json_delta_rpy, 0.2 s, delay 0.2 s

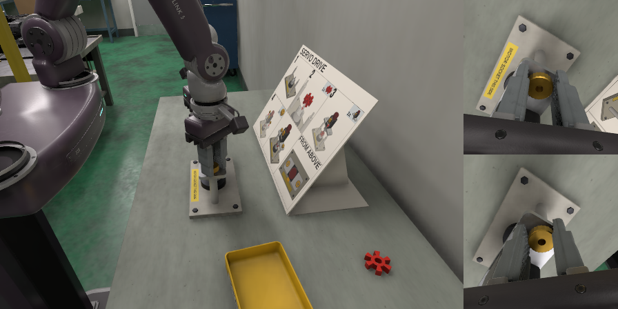R 391 -58 119, -1 0 -100, -74 -68 1, 29. L 388 97 118, -1 0 -100, 95 32 -1, 29. Base. Camera 379 -579 489, 8 83 -55, 99 -12 -4

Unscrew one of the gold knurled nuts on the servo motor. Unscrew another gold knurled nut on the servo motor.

{"right": {"position": {"x": -1.8, "y": -1.3, "z": -0.7}, "rotation": {"roll": 0.1, "pitch": -0.5, "yaw": -22.3}, "grip": 0.46}, "left": {"rotation": {"roll": 0.1, "pitch": 0.0, "yaw": 1.3}, "grip": 0.45}}
